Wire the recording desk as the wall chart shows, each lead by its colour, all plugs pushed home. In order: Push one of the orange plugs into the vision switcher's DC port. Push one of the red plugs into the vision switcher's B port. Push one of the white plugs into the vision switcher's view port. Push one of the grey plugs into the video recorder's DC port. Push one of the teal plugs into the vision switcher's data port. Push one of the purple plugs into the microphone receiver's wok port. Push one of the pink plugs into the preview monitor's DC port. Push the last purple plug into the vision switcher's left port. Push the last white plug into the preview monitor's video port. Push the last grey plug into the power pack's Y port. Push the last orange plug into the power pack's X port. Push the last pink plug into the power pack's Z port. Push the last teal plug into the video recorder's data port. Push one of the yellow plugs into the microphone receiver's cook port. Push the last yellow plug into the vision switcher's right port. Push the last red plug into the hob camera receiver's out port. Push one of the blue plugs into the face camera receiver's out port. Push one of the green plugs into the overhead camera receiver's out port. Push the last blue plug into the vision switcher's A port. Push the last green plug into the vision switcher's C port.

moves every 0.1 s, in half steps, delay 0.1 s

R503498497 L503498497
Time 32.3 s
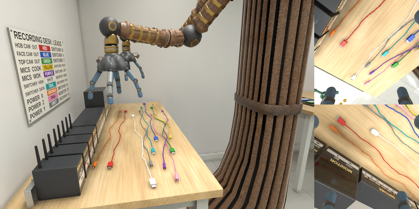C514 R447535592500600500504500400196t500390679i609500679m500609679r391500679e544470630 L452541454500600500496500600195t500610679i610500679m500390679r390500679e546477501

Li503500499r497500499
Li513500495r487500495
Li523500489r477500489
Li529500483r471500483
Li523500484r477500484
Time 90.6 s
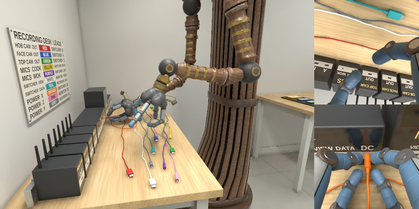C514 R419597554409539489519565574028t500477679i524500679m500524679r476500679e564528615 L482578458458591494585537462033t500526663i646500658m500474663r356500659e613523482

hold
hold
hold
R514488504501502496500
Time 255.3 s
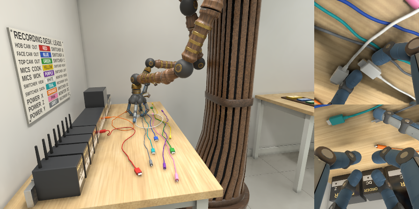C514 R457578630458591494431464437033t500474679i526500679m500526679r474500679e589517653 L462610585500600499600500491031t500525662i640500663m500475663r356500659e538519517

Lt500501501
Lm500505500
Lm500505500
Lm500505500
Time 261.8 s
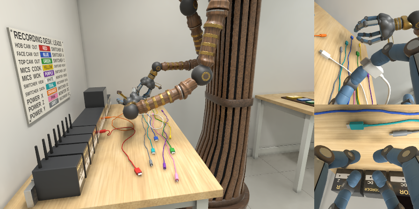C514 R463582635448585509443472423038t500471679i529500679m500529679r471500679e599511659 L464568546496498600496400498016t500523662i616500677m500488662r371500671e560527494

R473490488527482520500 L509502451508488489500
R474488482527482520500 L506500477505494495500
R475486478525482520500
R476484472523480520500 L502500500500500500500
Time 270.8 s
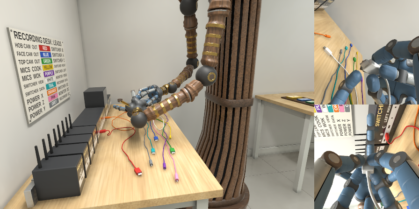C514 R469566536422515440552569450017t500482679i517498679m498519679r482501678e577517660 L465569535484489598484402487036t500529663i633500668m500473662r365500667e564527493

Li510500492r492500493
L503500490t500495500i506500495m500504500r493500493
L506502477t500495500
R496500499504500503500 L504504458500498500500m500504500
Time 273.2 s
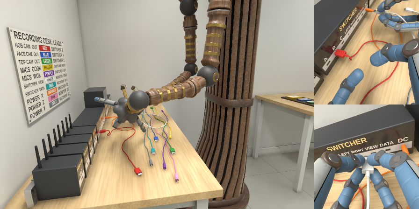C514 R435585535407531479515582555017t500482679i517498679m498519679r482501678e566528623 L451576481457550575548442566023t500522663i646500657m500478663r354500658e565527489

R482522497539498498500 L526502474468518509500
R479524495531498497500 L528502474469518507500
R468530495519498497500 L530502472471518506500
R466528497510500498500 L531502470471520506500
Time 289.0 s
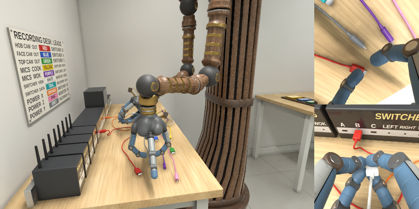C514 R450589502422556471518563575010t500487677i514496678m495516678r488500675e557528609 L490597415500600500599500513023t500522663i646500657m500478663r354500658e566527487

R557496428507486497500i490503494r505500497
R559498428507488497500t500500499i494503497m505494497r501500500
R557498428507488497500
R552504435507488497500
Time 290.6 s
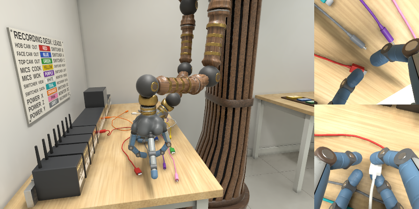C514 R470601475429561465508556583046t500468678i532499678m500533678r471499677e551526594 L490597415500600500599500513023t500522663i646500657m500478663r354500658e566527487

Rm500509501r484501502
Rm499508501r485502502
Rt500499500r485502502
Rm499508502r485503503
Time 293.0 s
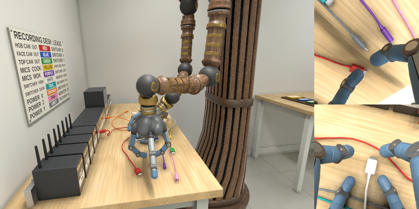C514 R470599477429562465508556582068t500457679i543500679m499544680r452502680e552526596 L490597415500600500599500513023t500522663i646500657m500478663r354500658e566527487

Rr503501499
Rr503501499
Rr502500499
Rr502500500
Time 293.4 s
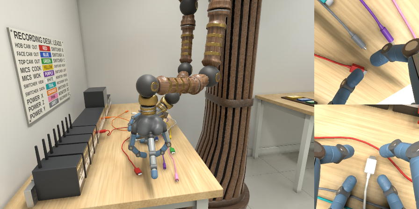C514 R470599477429562465508556583067t500457679i543500679m500543679r456502679e552526596 L490597415500600500599500513023t500522663i646500657m500478663r354500658e566527487

R502496502
R502484502r501500500
R502468500r501499500
R504456501r500498500
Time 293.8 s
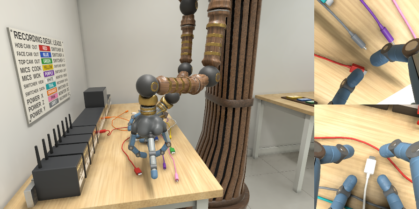C514 R470598477429562465508556583067t500457679i543500679m500543679r458502679e552527597 L490597415500600500599500513023t500522663i646500657m500478663r354500658e566527487

R506450503 L499496506500502500500t500503500m500497500
R513444506r499499500 L485490520498508502500t500504500m500496500
R522442513498500500500t500502500i496500500m500497500r502500500 L466482537495516503500
R541458538486504498500t500508500i491500500m500491500r508500500 L453474558495526503500
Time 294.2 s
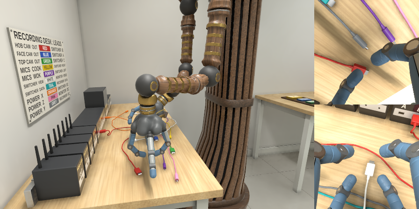C514 R471588477429562465508556583067t500457679i543500679m500543679r458500679e554527600 L489596416499600500599501510028t500524663i646500657m500476663r354500658e566527488

R557478563472510496500t500512500i487500500m500488500r512500500 L447468573495532503500
R567486579466512495500t500511500i492500500m500489500r511500500e552502601 L447466583495534505500
R569486583465514493500t500503499i494500498m500494498r505500498 L453466584495534505500
R566484587465514493500t500501500i497500500m500498500r502500500 L466468580497534506500
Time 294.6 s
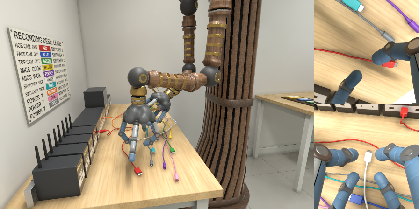C514 R482581489430558459515568572045t500468679i532500679m500533679r468500679e563528617 L477590431496600496599503488031t500525663i646500657m500475663r354500658e568528490

R558480587467514493500t500502500i496500499m500497499r502500499 L479470574501534506500
R550476588466516495500t500505499i493500498m500493498r507500498 L497472564503536505500
R537478590466518495500t500501500i499500500m500499500r501500500 L510476552504536503500
R510492593468518499500t500501500i498500500m500498500r501500500 L523486536504534501500
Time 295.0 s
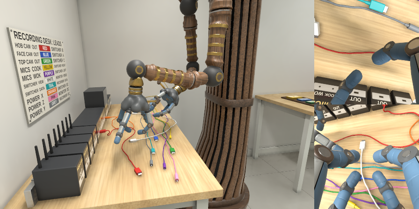C514 R496575510428550452527584547035t500472678i526500678m500526677r473500677e578523644 L473583448491600497591507459031t500525663i646500657m500475663r354500658e574528492

R482506590469520503500t500499501i503500501m500503501r498500502 L529492521504534501500
R451524574474520508500m500502501 L525504512504536499500
R426536552480518511500 L515514510505536497500
R408538531478516513500 L498522516505534497500
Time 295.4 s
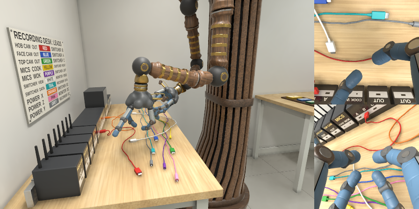C514 R491576526421540453531591527037t500471679i528500678m500528678r472500679e585519651 L477582453491600501578508438031t500525663i646500657m500475663r354500658e578528492

R410532521474516510500 L484526526503534496500
R429518516471512504500 L470528536499534496500
R451502515466506499500 L463528543497534495500
R477490519464502495500 L460528549496534497500
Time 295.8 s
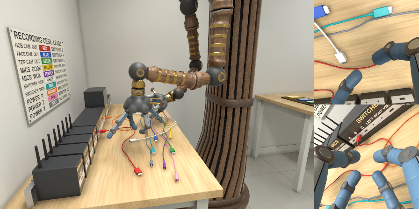C514 R472582531414526456526596506038t500471679i529500679m500529679r471500679e581522644 L474588458495600505560507420031t500525663i646500657m500475663r354500658e574528492

R495482521465500491500 L456526554496534497500
R509474524465498489500 L453524556496536497500
R517470523466496487500 L454520554494534499500
R523466524466496485500 L464516541494526499500
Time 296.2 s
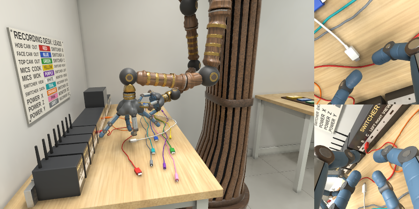C514 R470579535415519450533592480038t500471679i529500679m500529679r471500679e579521650 L464594469499600503536503407031t500525663i646500657m500475663r354500658e565527493

R529462524466496485500 L476510529496518499500
R535460525468494483500 L490502515
R537462524470492481500
R529468521476494484500 L500498500
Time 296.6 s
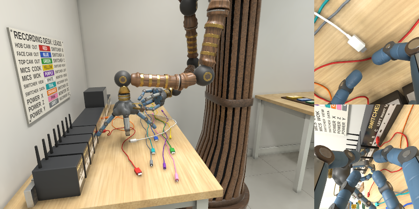C514 R477570540420516442547578458038t500471679i529500679m500529679r471500679e579514666 L458597476501600500523500403031t500525663i646500657m500475663r358501661e561527494

R520478513483496489500 Lr495499495
R512488504 Lr494498495
hold
Lr492498493
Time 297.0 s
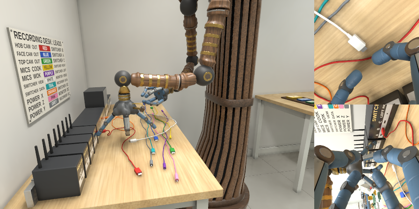C514 R480566543423516438553569452038t500471679i529500679m500529679r471500679e579512670 L458597476500600500523500403031t500525663i646500657m500475663r358501661e561527494

Lr493498493
Lr491499491
Lr488499488
Lr490499490
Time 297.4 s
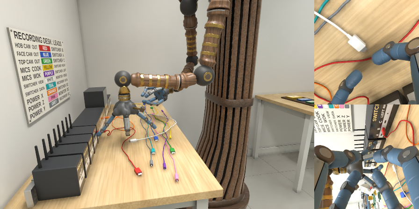C514 R480566543423516438553570452038t500471679i529500679m500529679r471500679e579512670 L458597476501600500523500403031t500525663i646500657m500475663r359500662e561527494

Lr489499490
hold
Lr489499489
R502500500 Lr489499489
Lr489499489
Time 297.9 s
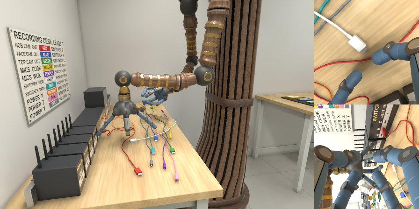C514 R480566543423516438553570452038t500471679i529500679m500529679r471500679e578512670 L459597476501600500523500403031t500525663i646500657m500475663r357500660e561527494

L502504500
L508518503500502502500r488499488
L514532504
L518542505r489499489
L516542502500500500500r496500497
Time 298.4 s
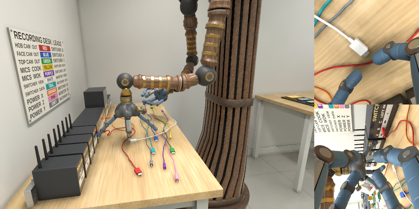C514 R480566543423516438553570452038t500471679i529500679m500529679r471500679e578512670 L460601476499600500522500402031t500525663i646500657m500475663r351499654e563527494

L512534502r503501504
L506524501r508501508
L502518498
L500512498
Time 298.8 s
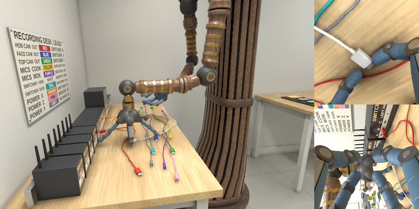C514 R480566543423516438553570452038t500471679i529500679m500529679r471500679e578512670 L462609477500600500522500402031t500525663i647500656m500475663r353500657e564527494

R502500498 Lr498500498
Lr496500496
hold
Lt500495500i496500504m500505500r497500497
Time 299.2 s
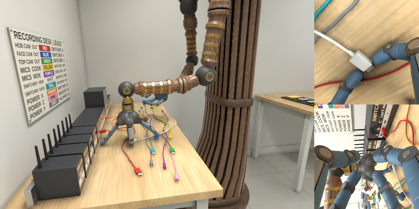C514 R480566543423516438553570452038t500471679i529500679m500529679r471500679e578512670 L462610477501600500522500402031t500525663i650500654m500475663r357500660e563527494

hold
Lt500495500m500505500
Lt500495500m500505500r497500497
Lt500495500m500505500
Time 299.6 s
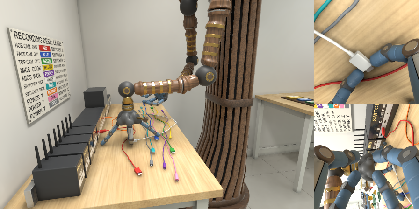C514 R481566543423516438553570452038t500471679i529500679m500529679r471500679e578512670 L462610477501600500522500402022t500521663i650500654m500479663r357500661e563527494

Lt500499500m500502500
Lt500499498i495500505m500503497r497500497
Lt500497496i493500507m500506495r501500500
Lt500496497r505500504
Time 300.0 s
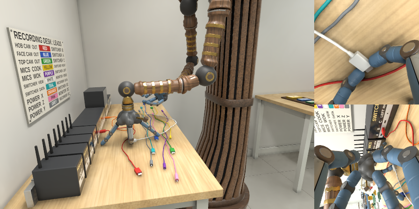C514 R481566543423516438553570452038t500471679i529500679m500529679r471500679e578512670 L462610477501600500522500402018t500519663i649500654m500481663r358500661e563527494

Li491500508m500505497r507500505
Li491500508r507500505
Lr506500505
Lr505500504
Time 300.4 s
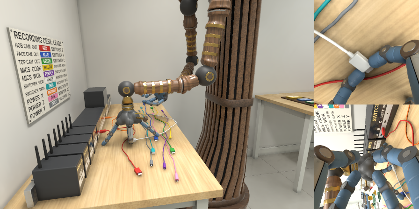C514 R481566543423516438553570452038t500471679i529500679m500529679r471500679e578512670 L462609477501600500522500402017t500518662i648500656m500482662r365500667e563527494

hold
L504504501
L504496501
L506490499
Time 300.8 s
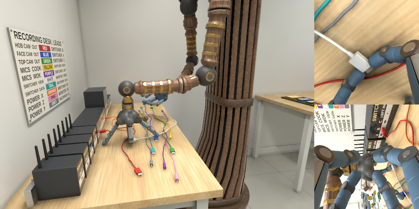C514 R480566543423516438553570452038t500471679i529500679m500529679r471500679e578512670 L462609477500600500522500402017t500518662i646500657m500482662r367500668e564527494

L504484499i493500506r504500502
L502478500i492500506
L502472500i492500506m500504498
L502468500t500498499i492500506m500502499r494500496
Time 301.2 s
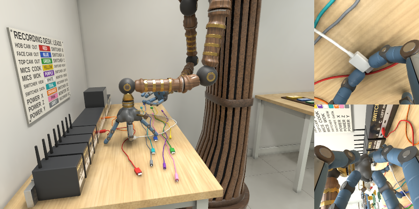C514 R480566543423516438553570452038t500471679i529500679m500529679r471500679e578512670 L462604477500600500522500402017t500518662i637500665m500482662r376500674e565527494

L500464500t500499499i492500505r490500493
L502472498i495500503r488500492
L502486498r490500493
hold
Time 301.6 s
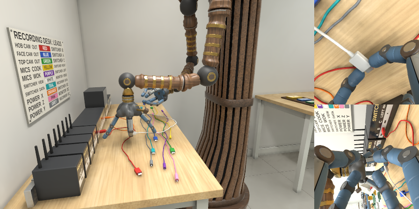C514 R481566543423516438553570452038t500471679i529500679m500529679r471500679e578512670 L462599477499600500522500402018t500518662i629500670m500481663r368500669e565527494

hold
Li502500499r496500497
hold
hold
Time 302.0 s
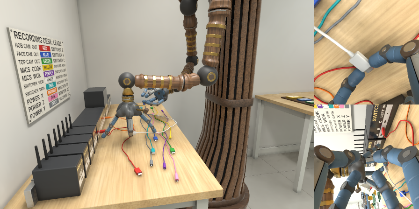C514 R480566543423516438553570452038t500471679i529500679m500529679r471500679e578512670 L462599477499600500522500402018t500518662i631500669m500481663r365500667e565527494

L502500498
hold
hold
hold
L503488509510500501500t500498499m500503498
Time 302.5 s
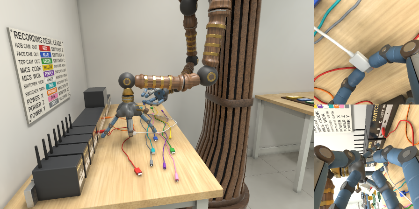C514 R480566543423516438553570452038t500471679i529500679m500529679r471500679e578512670 L462599476499600500522500402018t500518662i632500669m500481663r363500665e565527494

L503476521520500503500t500497499i497500501m500504498r501500500
L504466529528502504500t500497498i496500502m500505497r502500501
L505460537534502503500t500496498i493500504m500506497r503500502
L502460539536500503500t500496497i493500504m500507495r501500501
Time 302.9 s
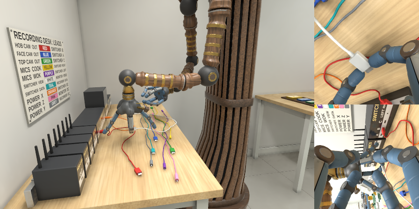C514 R481566543423516438553570452038t500471679i529500679m500529679r471500679e578512670 L462594482497599515521516404017t500518663i628500670m500481663r369500669e566528494

L502462539536500503500t500495497i492500504m500508495r500499500
L504464539538502506500i492500504m500508494
L504466539538502506500t500494496m500509494r501500500
L504470539538500504500i496500502r502501501
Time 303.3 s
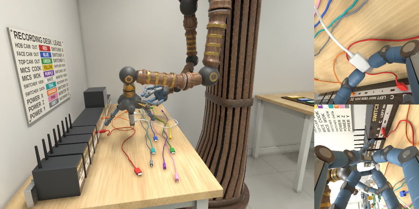C514 R480566543423516438553570452038t500471679i529500679m500529679r471500679e578512670 L463585492494591541520541411016t500518662i619500675m500482662r370499670e566528493

L504472541538500504500r504501502
L504474541538500504500r506500503
L504474539538500504500
L504476539538500504500r506500503
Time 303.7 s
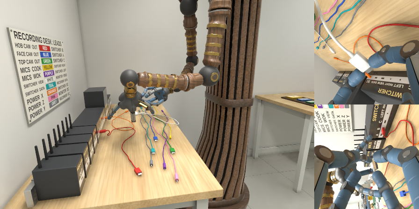C514 R480566543423516438553570452038t500471679i529500679m500529679r471500679e578512670 L463578503492574566518566427016t500518662i616500676m500482662r376500673e567528492

L504480541538500504500r506500503
L504482541538498504500
L504482541538498504500i499500501r504500502
L504486541538498504500
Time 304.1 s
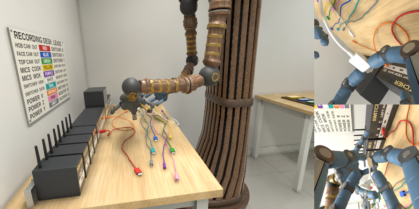C514 R480566543423516438553570452038t500471679i529500679m500529679r471500679e578512670 L463574511490556582517582446016t500518662i616500677m500482662r381500676e567528492

L504488543538498504500
L504490543536498503500
L506492541536498503500
L506494541536498503500
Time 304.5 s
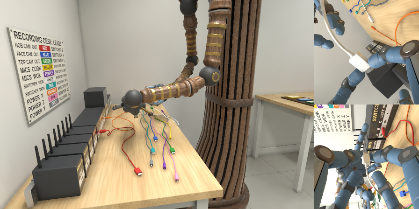C514 R481566543423516438553570452038t500471679i529500679m500529679r471500679e578512670 L464570521488532594515594470016t500518662i616500677m500482662r383500677e568528492

L504496543536498501500
L504496543536496501500
L504498541536496503500
L503500533528496502500
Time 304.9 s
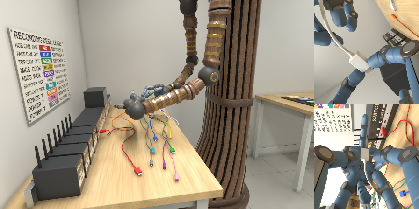C514 R480566543423516438553570452038t500471679i529500679m500529679r471500679e579512670 L464569531485505599514599497016t500518662i616500677m500482662r383500677e566528492

L503500523518498501500
L502500510510500501500m500507496r502500500
Lt500497498m500504498
Li503500498m500503499r498500499
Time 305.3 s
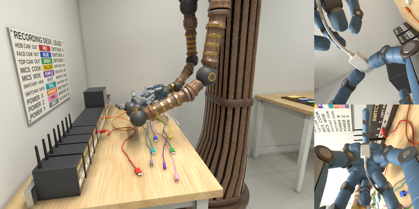C514 R480566543423516438553570452038t500471679i529500679m500529679r471500679e578512670 L464568535485492598513599510016t500517662i616500677m500482662r385500677e564527492

Li505500497r495500498
R500498498 Li506500497r494500497
R491498495 Lt500498498i505500498m499505497r495500498
R481498489500498502500
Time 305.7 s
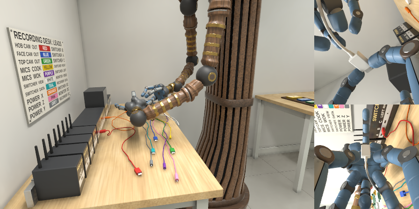C514 R480566542423516438553570452038t500471679i529500679m500529679r471500679e578512670 L464569535484492598513599510017t500518662i621500675m500481663r380500675e564527492

R476500482
R473500480502498502500
R477500480
R482502485t500502500i498500500m500498500r502500500
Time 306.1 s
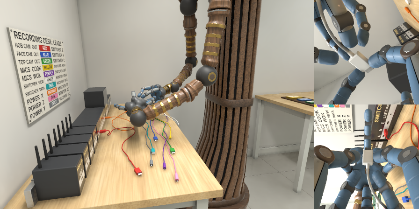C514 R474566539424515437552571453038t500471679i529500679m500529679r471500679e576514666 L464569535484493599513599509017t500518662i623500674m500481663r377500674e564527492

R484502485t500503498i496500498m500496498r505500498 L504498501
R484502485t500502500i498500500m500498500r502500500
R491502491t500502499i498500499m500497499r503500499 Lt500497499i501500499r499500499
Rt500504498i494500497m500494497r506500497
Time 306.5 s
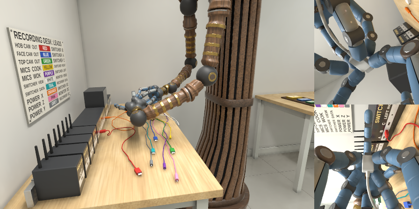C514 R470567535424515437553571453033t500474678i526500678m500526678r474500678e574517662 L464569535484493599513599509017t500518662i623500674m500481663r377500674e564527492

R502500500t500499501i500500501m500501501r499500501
Rr497500501
hold
hold
